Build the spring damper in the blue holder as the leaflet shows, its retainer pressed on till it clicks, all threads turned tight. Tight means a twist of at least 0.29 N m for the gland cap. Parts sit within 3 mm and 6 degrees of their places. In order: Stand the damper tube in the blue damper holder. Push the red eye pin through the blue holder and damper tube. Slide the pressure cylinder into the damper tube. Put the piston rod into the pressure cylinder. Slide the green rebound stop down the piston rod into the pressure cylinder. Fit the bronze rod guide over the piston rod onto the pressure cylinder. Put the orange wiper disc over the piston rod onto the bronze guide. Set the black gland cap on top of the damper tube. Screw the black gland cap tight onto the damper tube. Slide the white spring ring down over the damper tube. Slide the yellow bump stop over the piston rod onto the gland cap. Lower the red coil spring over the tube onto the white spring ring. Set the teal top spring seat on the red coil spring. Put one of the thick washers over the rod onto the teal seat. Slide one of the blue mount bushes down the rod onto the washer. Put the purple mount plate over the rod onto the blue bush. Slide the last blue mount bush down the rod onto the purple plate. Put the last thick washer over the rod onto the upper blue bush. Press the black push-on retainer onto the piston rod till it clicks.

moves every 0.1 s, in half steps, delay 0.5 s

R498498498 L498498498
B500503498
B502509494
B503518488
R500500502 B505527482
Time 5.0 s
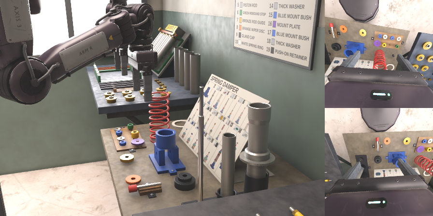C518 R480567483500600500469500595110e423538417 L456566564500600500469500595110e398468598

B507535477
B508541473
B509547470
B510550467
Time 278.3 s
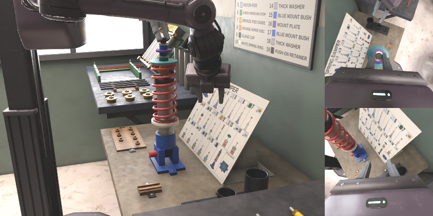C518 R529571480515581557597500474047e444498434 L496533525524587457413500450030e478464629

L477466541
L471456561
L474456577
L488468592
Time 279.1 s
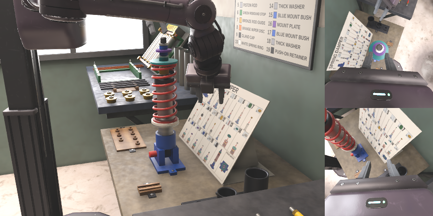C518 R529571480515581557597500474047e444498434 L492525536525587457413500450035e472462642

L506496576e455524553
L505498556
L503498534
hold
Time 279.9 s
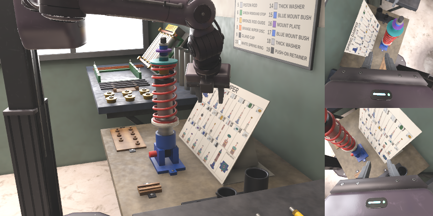C518 R529571480515581557597500474047e444499434 L495521572525587456413500450035e452471672

hold
hold
hold
hold
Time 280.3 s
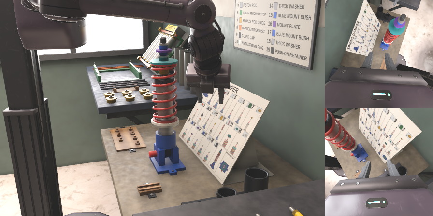C518 R529571480515581557597500474047e444499434 L495521572525587457413500450035e452471672

hold
hold
hold
hold
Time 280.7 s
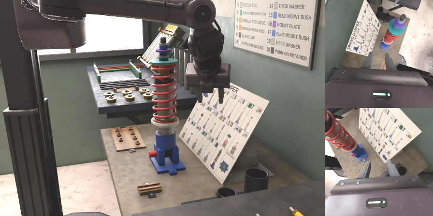C518 R529571480515581557597500474047e444499434 L495521572525587457413500450035e452471672

hold
hold
hold
hold
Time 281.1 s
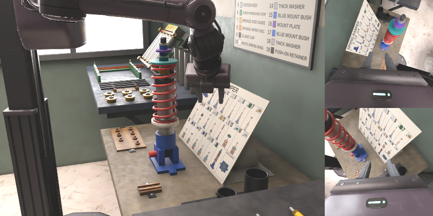C518 R529571480515581557597500474047e444499434 L495521572525587457413500450035e452471672

done
